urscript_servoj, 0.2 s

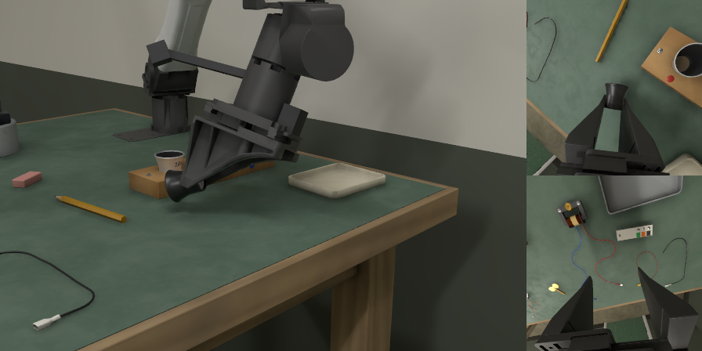R joints 0 24 74 81 90 1, 400 -296 127, 3 1 -100, 2 100 1, 75. L joints 17 44 68 67 66 42, 437 85 42, -11 -39 -91, -44 84 -31, 27. Camera 998 -303 248, -72 63 -29, 66 75 0
servoj([0.0037, 0.4161, 1.2928, 1.4066, 1.5631, 0.0243]) # right
rq_move(0) # right
servoj([0.2952, 0.7660, 1.1864, 1.1750, 1.1531, 0.7345]) # left
rq_move(162) # left

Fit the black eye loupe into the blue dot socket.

servoj([0.2895, 0.8072, 1.1320, 1.2401, 1.1409, 0.8358]) # left
rq_move(196) # left
